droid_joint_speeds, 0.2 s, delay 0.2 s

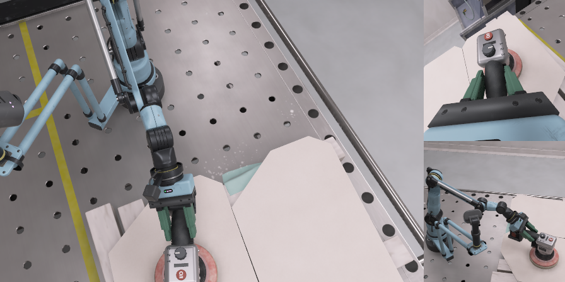R joints 48 11 119 -8 40 -157, 338 -410 196, 44 -63 -64, -88 -44 -17, 43. Camera 478 -567 1035, -17 41 -89, 93 37 -1

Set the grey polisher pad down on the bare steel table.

[-0.31, 0.17, 0.00, -0.35, 0.07, 0.46, 0.64]
